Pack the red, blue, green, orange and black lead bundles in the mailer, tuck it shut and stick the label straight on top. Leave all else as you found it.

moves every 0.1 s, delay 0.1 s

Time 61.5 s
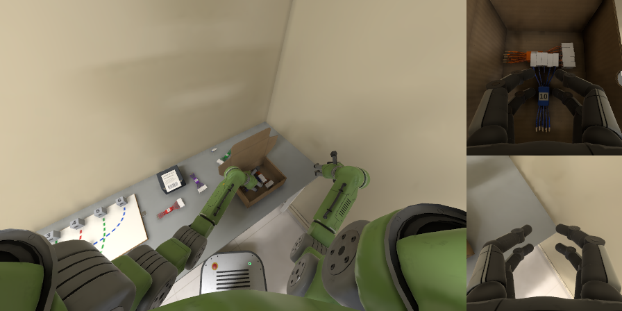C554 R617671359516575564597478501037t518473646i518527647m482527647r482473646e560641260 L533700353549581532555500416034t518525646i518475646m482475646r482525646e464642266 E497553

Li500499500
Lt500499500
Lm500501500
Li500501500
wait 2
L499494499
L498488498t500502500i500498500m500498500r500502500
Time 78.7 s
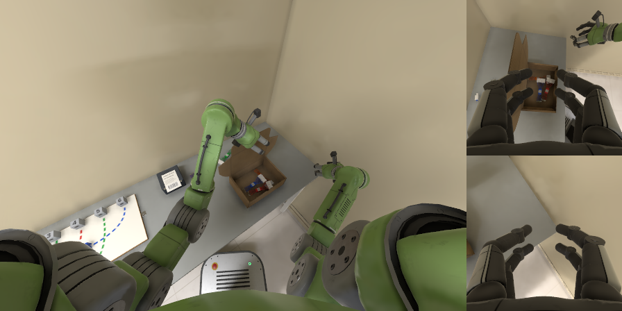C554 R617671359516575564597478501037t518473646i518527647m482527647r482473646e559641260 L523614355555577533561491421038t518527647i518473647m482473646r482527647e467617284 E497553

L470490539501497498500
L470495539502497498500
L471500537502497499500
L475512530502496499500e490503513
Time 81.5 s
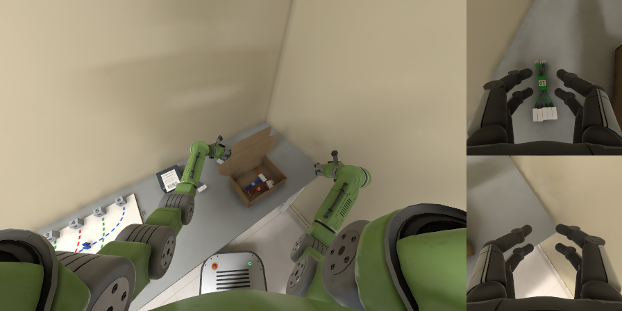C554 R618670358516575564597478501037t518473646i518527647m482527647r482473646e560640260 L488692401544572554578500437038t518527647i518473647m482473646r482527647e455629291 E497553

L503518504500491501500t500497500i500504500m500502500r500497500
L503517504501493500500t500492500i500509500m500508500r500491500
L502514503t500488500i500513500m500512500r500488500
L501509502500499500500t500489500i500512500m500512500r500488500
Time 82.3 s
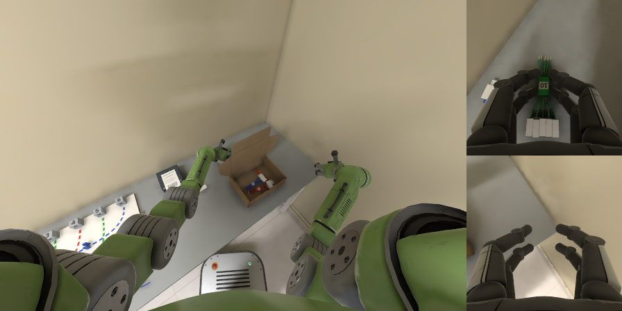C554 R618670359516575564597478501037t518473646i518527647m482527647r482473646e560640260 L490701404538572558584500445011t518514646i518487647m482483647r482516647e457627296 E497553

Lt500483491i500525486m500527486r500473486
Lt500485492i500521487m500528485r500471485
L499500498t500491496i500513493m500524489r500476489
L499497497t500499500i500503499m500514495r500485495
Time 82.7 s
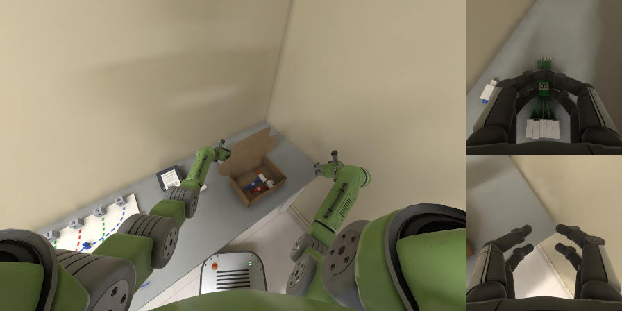C554 R618670359516575564597478501037t518473646i518527647m482527647r482473646e560640260 L490701404538572558584500445000t518507643i518497642m482485645r482515646e457627296 E497553

L498492496t500506502i500493503m500504499r500496499
L498482496t500506502i500492503
L497474495m500504499
L496465494t500495497i500507496m500515494r500484493
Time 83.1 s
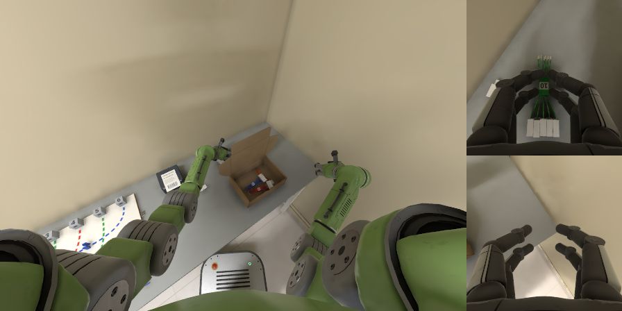C554 R618670358516575564597478501037t518473646i518527647m482527647r482473646e560640260 L489694402538572558584500445007t518513645i518490645m482483646r482516647e457630291 E497553

L496459494t500485493i500521489m500526488r500473487
L496457494t500482491i500525486m500531484r500468483
L496460494t500489495i500515492m500527487r500473486
L497468496t500497498i500505497m500518492r500482492
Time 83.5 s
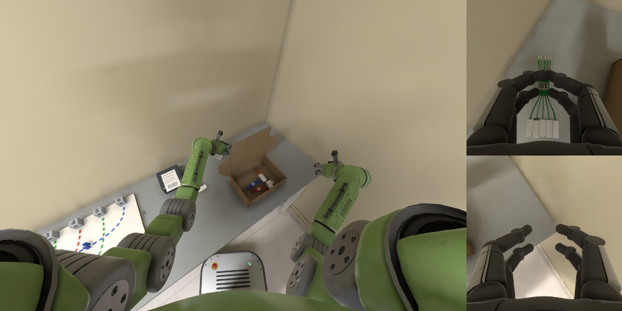C554 R618670358516575564597478501037t518473646i518527647m482527647r482473646e560640260 L488678400538572558584501445000t518508643i518497641m482484646r482514646e456631287 E497553

L498477497t500504501i500495502m500508497r500492497
L499488498t500507502i500491503m500504499r500497499
L499496499t500506502i500492503r500496499
Lt500500501i500500501m500510497r500491497
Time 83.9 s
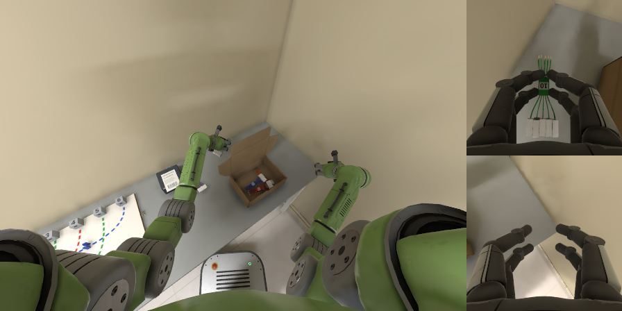C554 R618670359516575564597478501037t518473646i518527647m482527647r482473646e560640260 L487670399538572558584500445007t518513645i518490644m482483646r482516646e455630286 E497553

Lt500489495i500515493m500522490r500478490
Lt500481490i500526485m500532483r500468482
Lt500484492i500522487r500469483
Lt500492497i500511495m500523490r500476489
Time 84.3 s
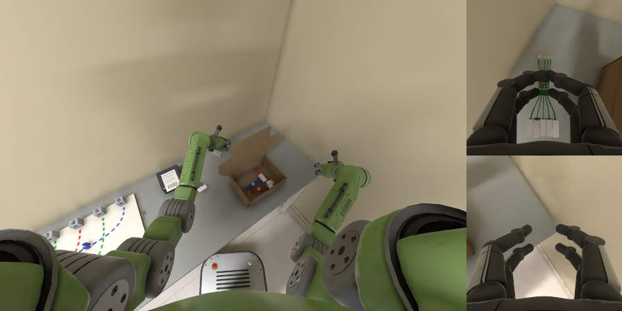C554 R618670358516575564597478501037t518473646i518527647m482527647r482473646e560640260 L487671399538572558584500445000t518508642i518497641m482485646r482514646e455630286 E497553

Lt500500501i500501500m500514495r500486495
Lt500507503i500491504m500504499r500496499
Lt500507502m500504499
hold
Lt500495497i500507496m500514494r500485494
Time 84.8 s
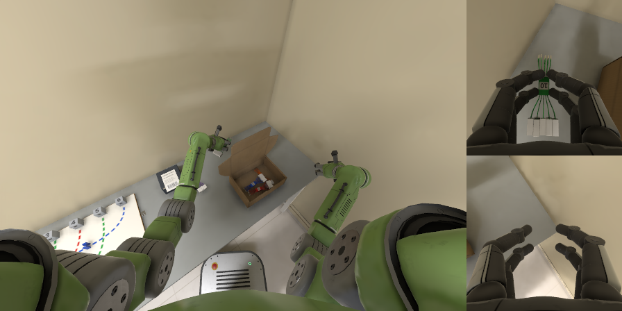C554 R618670358516575564597478501037t518473646i518527647m482527647r482473646e560640260 L487671399538572558584500445008t518514645i518490645m482483646r482516646e455630286 E497553

Lt500485493i500520489m500526488r500474487
Lt500481491i500525485m500531483r500468483
Li500518489m500531484r500469483
Lt500494497i500509496m500523490r500477489
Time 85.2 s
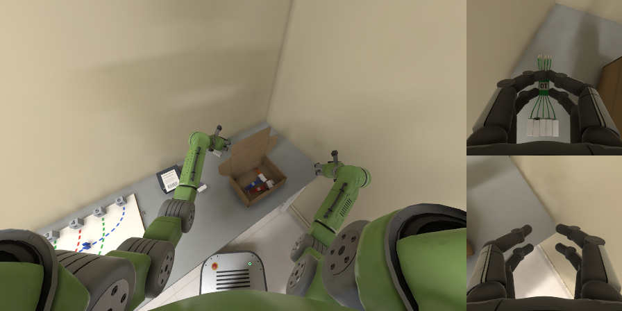C554 R618670358516575564597478501037t518473646i518527647m482527647r482473646e560640260 L487671399538572558584500445000t518507642i518497641m482484646r482514646e455630286 E497553

Lt500501500i500500501m500513495r500487495
Lt500508503i500491504m500503499r500496499
Li500491504m500504499
Lt500505502i500493503
Lt500493497i500508496m500516494r500484493
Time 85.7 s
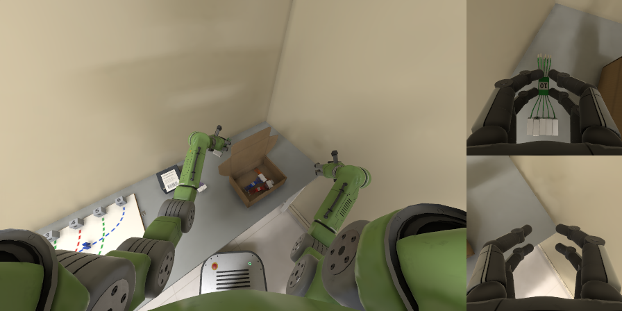C554 R618670358516575564597478501037t518473646i518527647m482527647r482473646e560640260 L487671399538572558584500445010t518515645i518489645m482483646r482515646e455630286 E497553

Lt500483492i500522488m500527487r500473486
Lt500481491i500525485m500532483r500469483
Lt500487494i500518490
Lt500494498i500509496m500523490r500478490
Lt500501500i500500501m500513495r500487495
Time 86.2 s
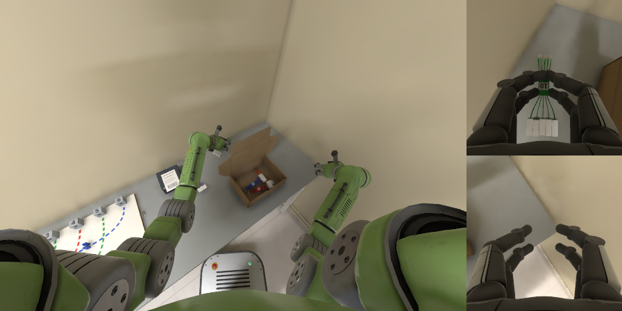C554 R618670358516575564597478501037t518473646i518527647m482527647r482473646e560640260 L487671399538572558584500445000t518508643i518496642m482484646r482514646e455630286 E497553

Lt500508503i500491504m500504499r500497499
Lm500504499
L499494496t500502501i500497501m500508497r500492497
L499487493501500500500t500490495i500513493m500520491r500479491
L500478489501501501500t500481491i500525486m500531484r500469484
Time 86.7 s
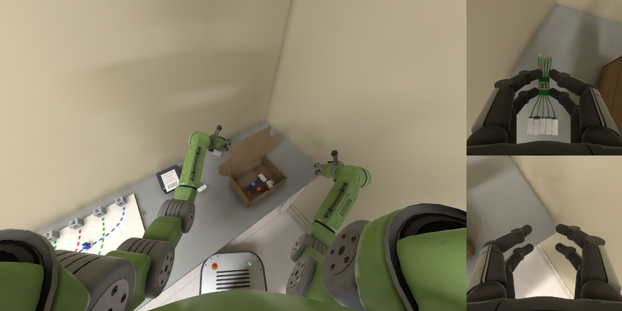C554 R618670358516575564597478501037t518473646i518527647m482527647r482473646e560640260 L487669398538572558584500445007t518513645i518490644m482484646r482516646e455631284 E497553

L500470486501501501500i500522487m500531484r500469484
Re500499501 L500463482502502501500t500490495i500515492m500528486r500472486e500503493
L500458480502502501500t500497498i500505497m500519492r500481492e500502492
L500454478501502501500t500504501i500496502m500509497r500491497e500497494
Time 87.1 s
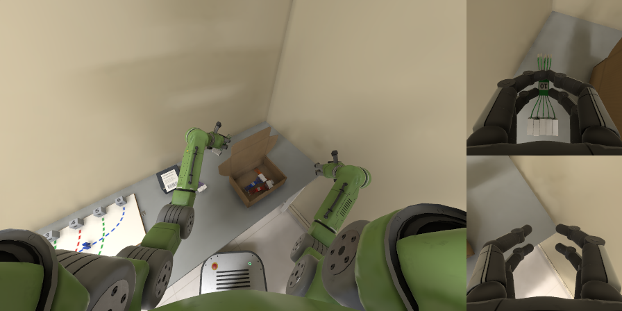C554 R618669359516575564597478501037t518473646i518527647m482527647r482473646e560640260 L487655392538571559583503444000t518508643i518497641m482484646r482514646e455632280 E497553

L501452477501502501500t500508503i500490504m500504499r500496499e501495497
L501450477502503502500m500504499
L500450477t500497499i500503499m500514495r500486495
L500452477501502501500t500485493i500519490m500526488r500474487
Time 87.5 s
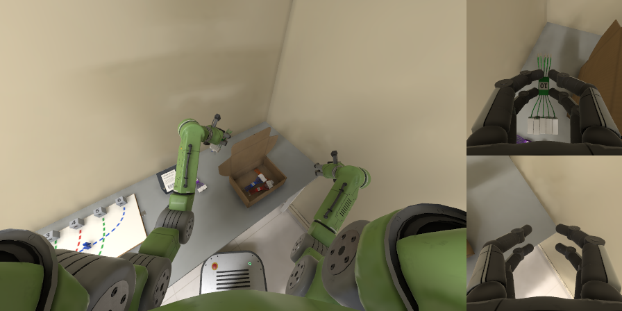C554 R618670359516575564597478501037t518473646i518527647m482527647r482473646e560640260 L488635382538570560581507441010t518515645i518489645m482483646r482515646e455630279 E497553

L501455478501503501500t500481490i500526485m500532483r500469482
L502457478501503501500t500487493i500519488r500469483
L503461477501502501500t500493497i500510495m500524489r500477489
L509469472501503501500t500501500i500501500m500514494r500486494
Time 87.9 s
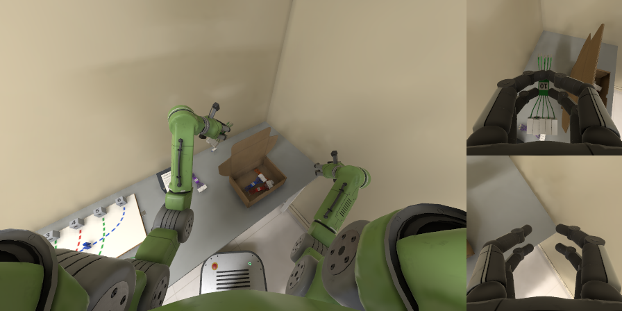C554 R618670359516575564597478501037t518473646i518527647m482527647r482473646e560640260 L489616373539569561579509439000t518508642i518497641m482484646r482514646e456624279 E497553

L516478467501505501500t500507503i500491504m500504499r500496499
L523488462501506501500t500507503i500490504r500497499e507502485
L528498459500506500500t500503501i500496501m500508497r500492497e508508481
L530503459500506500500t500491496i500512494m500521491r500480491
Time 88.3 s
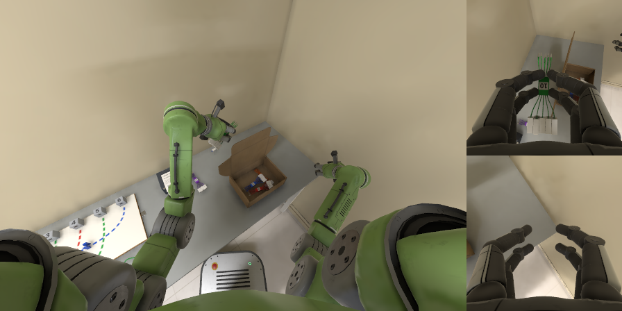C554 R618670359516575564597478501037t518473646i518527647m482527647r482473646e560640260 L497608358542569559574512434008t518514645i518490645m482483647r482515646e459625272 E497553

L529505460500506500500t500482491i500525486m500531484r500469484
L526508465500506500500t500483491m500531483r500469483
L524513472500505500500t500490495i500514492m500528486r500472486
L520524483500505501500t500497499i500505498m500519492r500481492
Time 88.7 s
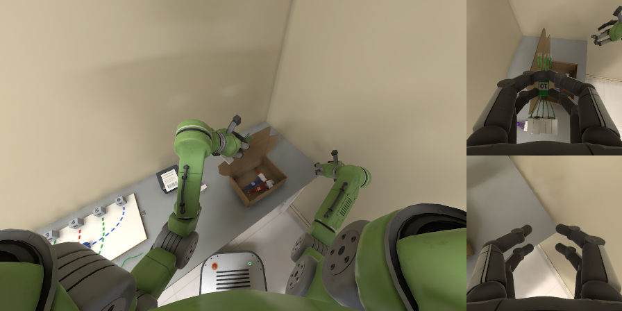C554 R618669359516575564597478501037t518473646i518527647m482527647r482473646e560640260 L509610343546569556569513429000t518508642i518497641m482484646r482514646e461628262 E497553

L517534494501505502500t500504502i500495503m500509497r500491497
L514542504502504503500t500508503i500490504m500504499r500497499
L511547511502504504500m500504499r500496499
L509547513502504503500t500497498i500503498m500514494r500486494
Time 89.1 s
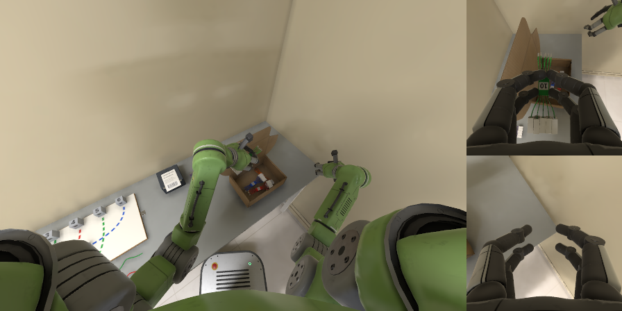C554 R618669359516575564597478501037t518473646i518527647m482527647r482473646e560640260 L517627342547570555564517425006t518513645i518492644m482483646r482515646e460635257 E497553

L508546513503503503500t500485493i500519490m500526487r500474487
L507545512503503503500t500481491i500525486m500531483r500468483
L508545512502503503500i500519489
L509546513502503503500t500493497i500510495m500523489r500477489
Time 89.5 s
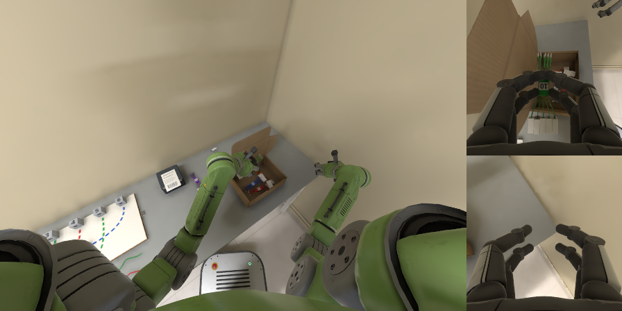C554 R618669359516575564597478501037t518473646i518527647m482527647r482473646e560640260 L521647348546570554559522422000t518508642i518497641m482484645r482514646e458640255 E497553

L509548513503503504500t500501500i500501500m500514495r500486495
L508544512503503503500t500508503i500491504m500504499r500496499
L506538510502502502500i500490504r500496499
L503527507502501502500t500503501i500495502m500508498r500492497
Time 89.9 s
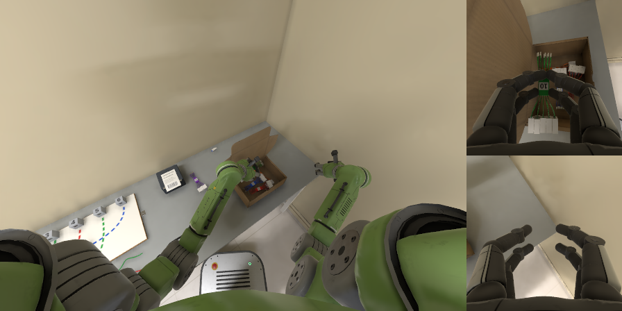C554 R617669359516575564597478501037t518473646i518527647m482527647r482473646e560640260 L525668354545571554554528420003t518512644i518493643m482483646r482515646e459642255 E497553

L502515504501501501500t500490496i500512494m500520492r500480491
L501506501t500481491i500525486m500531484r500469484
L499501500t500483492i500523487m500531484r500469483
Lt500490495i500514492m500528486r500472486
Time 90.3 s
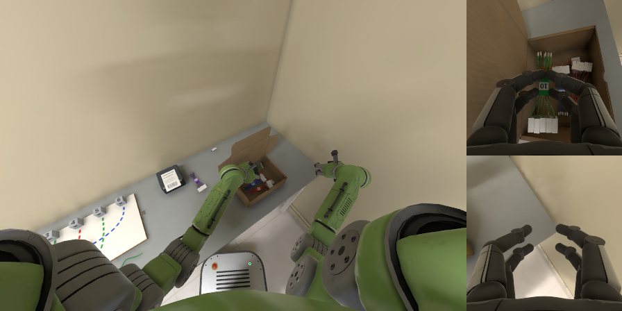C554 R617669359516575564597478501037t518473646i518527647m482527647r482473646e560640260 L526674355544571555552529420000t518508642i518497641m482484646r482514646e459642256 E497553

Lt500497499i500505498m500519492r500481492
Lt500504501i500495502m500509497r500491497
Lt500508503i500490504m500504499r500496499
Lt500507502m500504499
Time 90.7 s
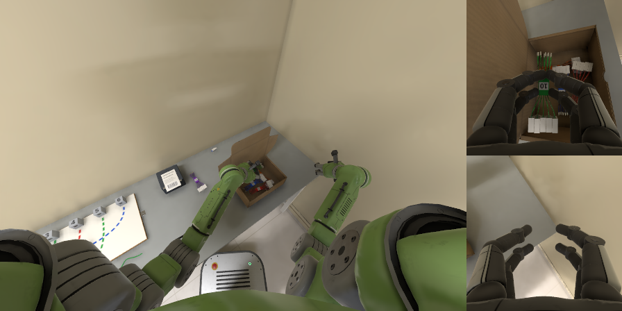C554 R617669359516575564597478501037t518473646i518527647m482527647r482473646e560640260 L526674356544571555552529420002t518511644i518493643m482483646r482515646e459642256 E497553

Lt500501501i500498501m500508497r500492497
Lt500489496i500514494m500521491r500480491
Lt500481491i500526486m500531484r500469483
Lt500483492i500523487m500531484r500469483
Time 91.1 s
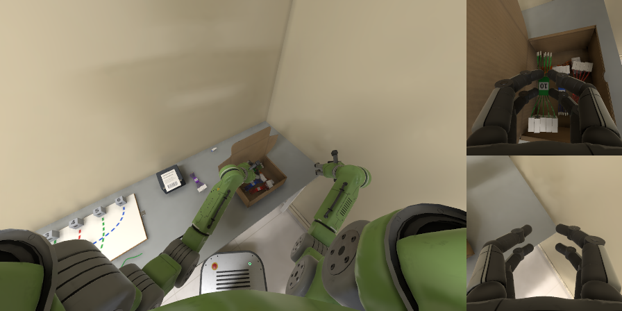C554 R617669359516575564597478501037t518473646i518527647m482527647r482473646e560640260 L526674356544571555552529420000t518508643i518497642m482484646r482515646e459642256 E497553

L500502499t500492496i500512494m500524488r500475488
L500511499t500499499i500502499m500515494r500485494
L499521499t500507502i500492503m500505498r500495498
L499530500t500507503i500490504m500504499r500496499
